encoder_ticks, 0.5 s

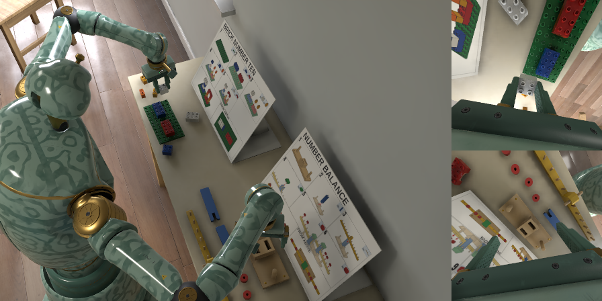R joints 123 78 -107 109 -121 111 -60, 456 -418 165, 0 0 -100, -81 58 0, 110. L joints 113 58 -112 105 117 -90 -19, 509 316 85, 2 1 -100, -100 2 -2, 31. Torso joints 224. Base. Camera 94 -888 1374, 29 52 -80, 86 -51 -2
3450,2935,832,3292,669,3307,1371,110,3339,2711,772,3244,3378,1026,1833,31,224,0,0,2048

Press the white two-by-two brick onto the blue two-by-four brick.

3451,2936,832,3293,668,3308,1371,110,3325,2720,764,3360,3333,1044,1872,21,224,0,0,2048
